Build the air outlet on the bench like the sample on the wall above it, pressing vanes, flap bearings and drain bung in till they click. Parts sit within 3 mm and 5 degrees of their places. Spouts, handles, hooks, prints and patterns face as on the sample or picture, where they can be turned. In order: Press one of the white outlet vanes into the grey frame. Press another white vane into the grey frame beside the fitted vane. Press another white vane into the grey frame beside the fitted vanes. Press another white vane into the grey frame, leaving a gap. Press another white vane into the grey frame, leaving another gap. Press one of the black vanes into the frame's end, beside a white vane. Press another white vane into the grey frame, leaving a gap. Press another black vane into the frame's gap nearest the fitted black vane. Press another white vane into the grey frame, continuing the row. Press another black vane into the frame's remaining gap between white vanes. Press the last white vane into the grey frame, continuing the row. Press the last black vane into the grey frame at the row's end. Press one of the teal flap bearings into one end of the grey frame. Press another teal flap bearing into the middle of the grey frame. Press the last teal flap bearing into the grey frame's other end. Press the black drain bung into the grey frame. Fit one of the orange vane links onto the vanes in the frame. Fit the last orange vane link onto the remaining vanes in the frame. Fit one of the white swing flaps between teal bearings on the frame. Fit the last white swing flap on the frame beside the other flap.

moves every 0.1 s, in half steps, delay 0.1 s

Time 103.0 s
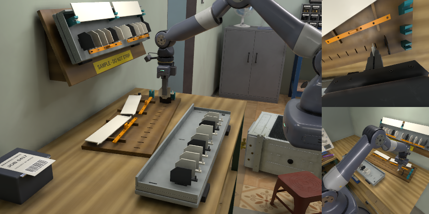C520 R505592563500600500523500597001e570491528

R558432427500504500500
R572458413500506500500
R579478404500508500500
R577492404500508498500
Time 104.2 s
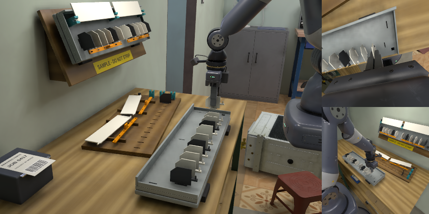C520 R547592510501600500534499594001e592463501

R504530498
R502510500
hold
hold
R500500502
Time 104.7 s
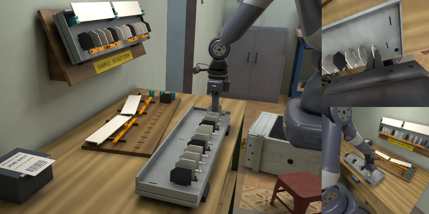C520 R547596509501600500534500594001e589465501

R500506504
R500510504
R500510502
R500510500
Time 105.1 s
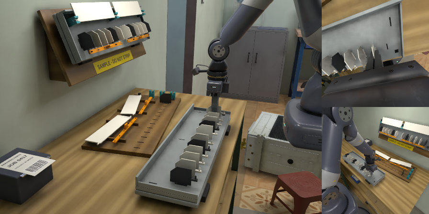C520 R547598510501600500534500594001e587466502

R502510500
R502510500
R502510500
R502510500
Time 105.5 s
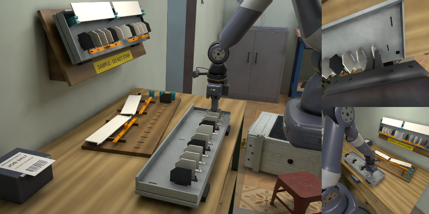C520 R547600509501600500534500594001e586467502

R502512500
R502516500
R502522500
R502526500
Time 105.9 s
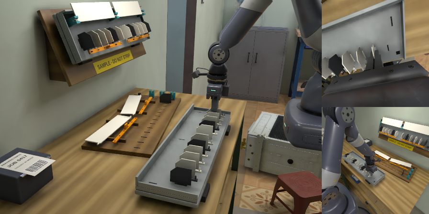C520 R547600509500600500534500594001e585467502

R500500500
hold
hold
hold
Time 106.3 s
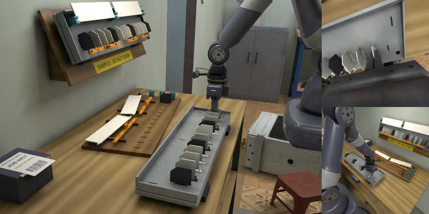C520 R547600509501600500534500594001e586467502

hold
hold
R502498500
R502496500
hold
hold
R502498500500500500522
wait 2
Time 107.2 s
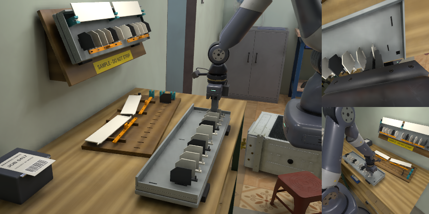C520 R547600509501600500534500594013e586467502

R500494502
R500472502
R498448504
R485436525
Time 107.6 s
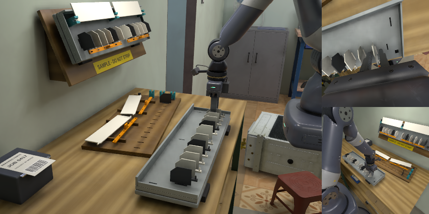C520 R546594510500600500534500594023e590464501

R469440553
R450458582500498500500
R437480601500496500500
R432496609500494500500
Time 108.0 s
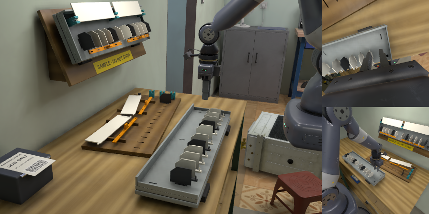C520 R536585526500600500532500595023e591465507

R432500611500492500500
R432500609502492502500
R431502609502492502500
R431504609500492500500
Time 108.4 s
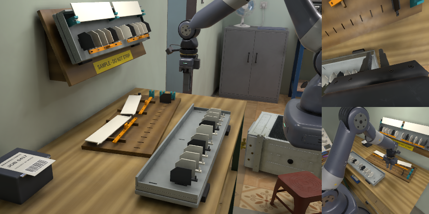C520 R521585550500600500527500596023e581475520

R432506609500494500500
R439518599502496502500
R448532585
R465544556502498502500
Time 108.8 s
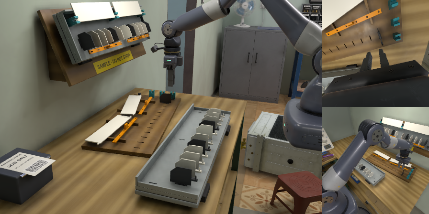C520 R509588569501600499524500597023e574487529

R483546527
R494528508
hold
hold
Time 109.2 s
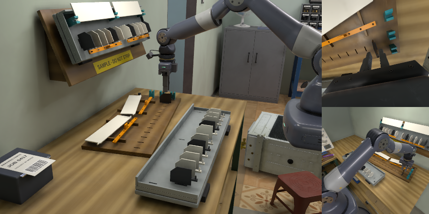C520 R506595575500600500523500597023e569498535

hold
R502524498500500500500
R502548500
R502556500
R502544500
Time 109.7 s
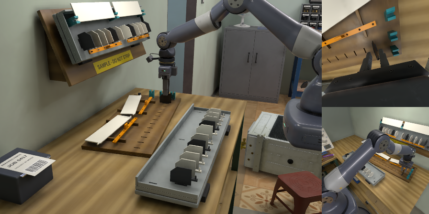C520 R505602575500600500523500597023e567502536

R504526498
hold
hold
hold
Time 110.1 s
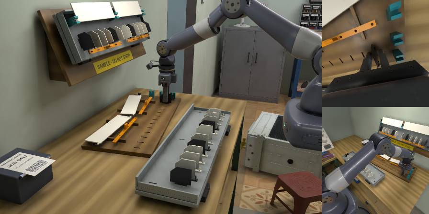C520 R506607575500600500523500597023e566504537

R502500500500500500477
R502500498
hold
R500498498
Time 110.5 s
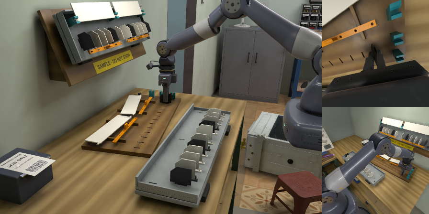C520 R506607575500600500523500597002e566504536

hold
hold
R502498500
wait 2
R502484500
R502466498
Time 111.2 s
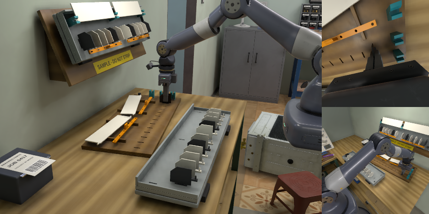C520 R506607575500600500523500597001e566504536

R504444496
R508428490
R523414471
R541414450500502500500
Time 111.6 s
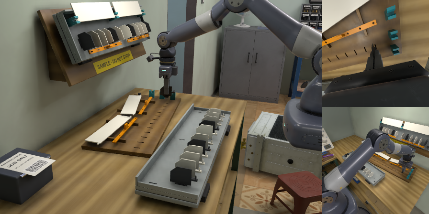C520 R507594573500600500523500597001e571492532

R560434429500504500500
R572458412500506500500
R579480404500508498500
R581492402498508498500
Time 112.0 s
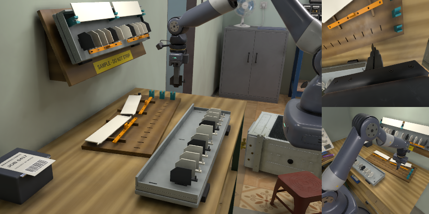C520 R520582557500600501526500597001e583474521

R581498402498508500500
R581500402500508500500
R581506402500506500500
R579516406498506498500
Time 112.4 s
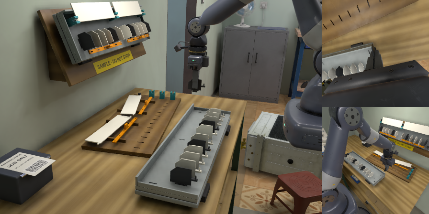C520 R537582536500600501532499595001e594463510

R568536419
R551552440
R530558465
R513552485500500500500
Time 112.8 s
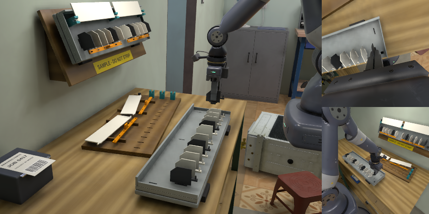C520 R550591520500600500534500594001e594463505

R502532498
hold
hold
hold
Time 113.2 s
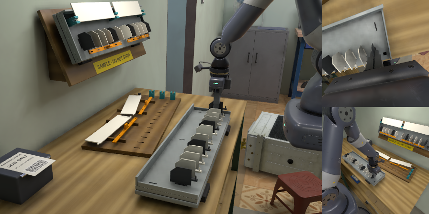C520 R550597519500600500534500594001e590465506

hold
hold
hold
R500500502
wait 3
R502500500
R504502500
R504506500
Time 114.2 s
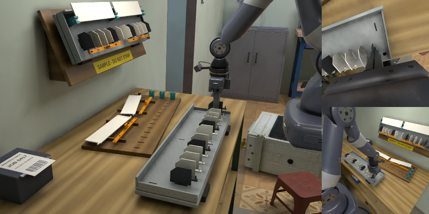C520 R550597519500600500534500594001e590465506

R502510500
R502510500
R502510500
R502510500
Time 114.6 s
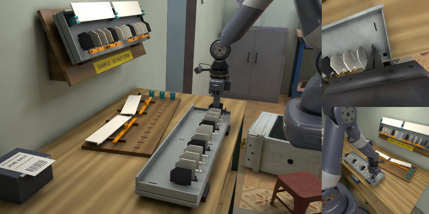C520 R550599519500600500534500594001e588466507

R502512502
R502510502
R502512500
R502514502
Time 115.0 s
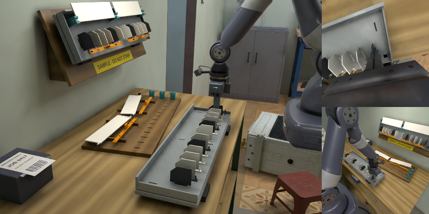C520 R550601519500600500534500594001e587467507

R502520502
R502524502
R500500502
R500500502500500500500
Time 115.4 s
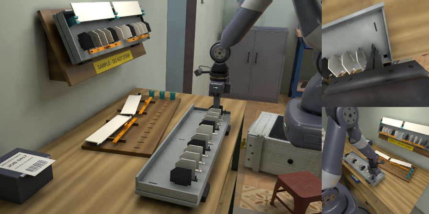C520 R550601519500600500534500594001e587467507

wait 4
R502498502
R502496502
hold
hold
R502496502500500500532
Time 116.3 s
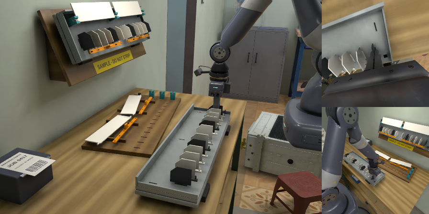C520 R550601519500600500534500594001e587467507

R502498502
hold
R502492500
R502470500
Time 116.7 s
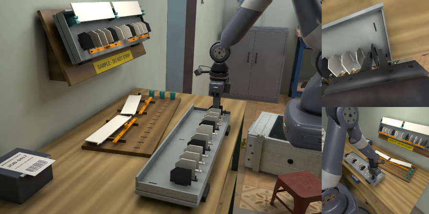C520 R550600519500600500534500594026e587467508

R498446504
R485436529
R469438559
R454458588500498500500
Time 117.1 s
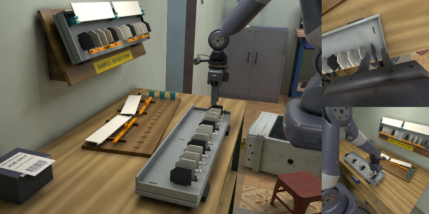C520 R547587526500600500534500594033e596462507

R445480607500496500500
R438494619500494500500
R438498619500492500500
R440500617500490500500
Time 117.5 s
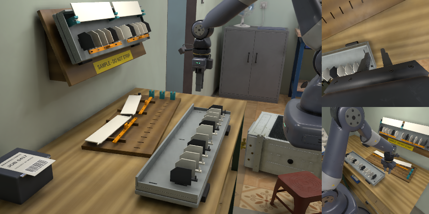C520 R534584550500600499530501596033e588469519

R438502619502492500500
R438504617502494500500
R440510613502494502500
R445530603502494502500
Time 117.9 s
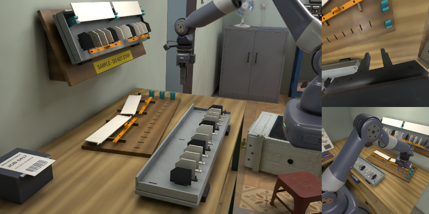C520 R522585573501600499525500597033e581479530

R454548588
R471556555
R489552523
R496532504
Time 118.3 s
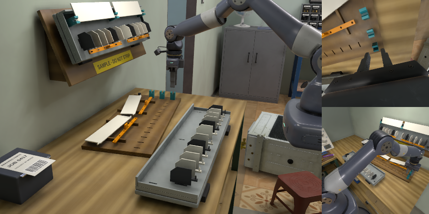C520 R514597589500600500523500597033e573499542

R500510500
hold
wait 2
R500498498
R500498496
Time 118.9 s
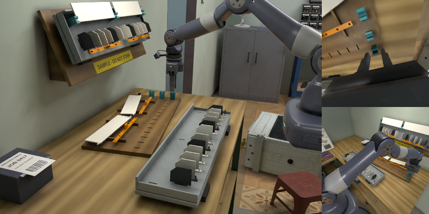C520 R514598589500600500523500597033e572500542

hold
R502498498
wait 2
R504516500
R504532500
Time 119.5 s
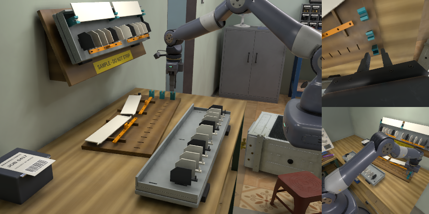C520 R514598589500600500523500597033e572500542

R504536498
R502528498
R502514498
R502504500
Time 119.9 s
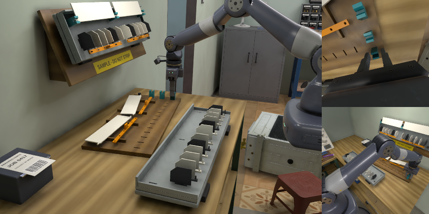C520 R514605589500600500523500597033e571503543

hold
hold
R500498498500500500467
hold
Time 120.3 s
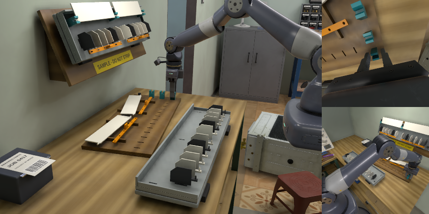C520 R514606589500600500523500597030e571503543

hold
hold
hold
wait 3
R502484500
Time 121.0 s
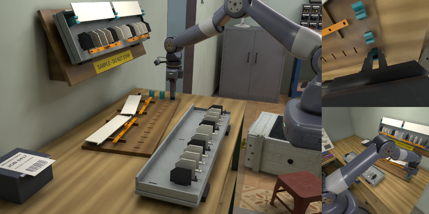C520 R514606589500600500523500597017e571503543

R502464498
R502438494
R499420484
R496412456
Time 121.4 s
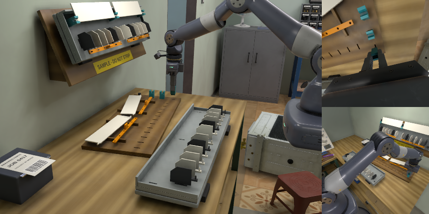C520 R514594587500600500523500597017e573496540

R492414425
R491436397500502500500
R488466379
R486486371498502500500
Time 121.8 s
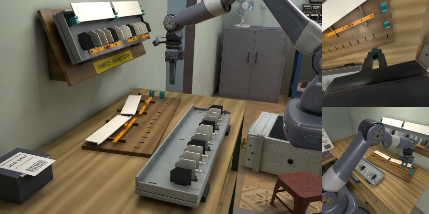C520 R511580566500600501524499597017e576483527

R487494369498502500500
R488498369498504500500
R488498371
R488498371500502500500
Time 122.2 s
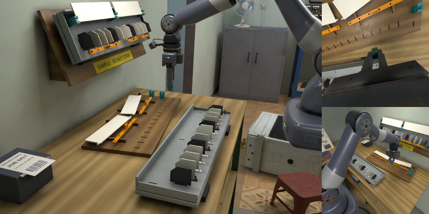C520 R508580537500600500526500597017e576477513

R486498369500502500500
R487498367
R486500369498504500500
R486498371
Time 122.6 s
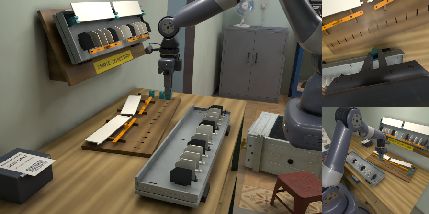C520 R504580509500600500528500596017e575475500

R486498369500502500500
R486498373500502500500
R486498369
R488498369498504502500
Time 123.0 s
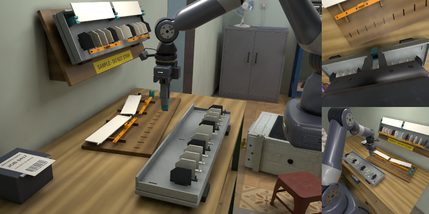C520 R501580480501600501529499596017e573477486

R488498369
R486500373498502500500
R486500371500502500500
R486498371500504500500
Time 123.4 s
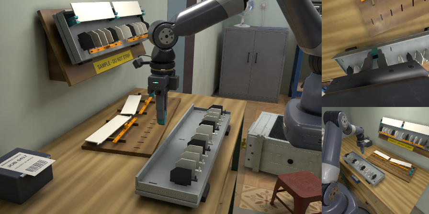C520 R498580451500600501532499595017e570483472

R486498369
R487504369
R486512373498502500500
R489532389
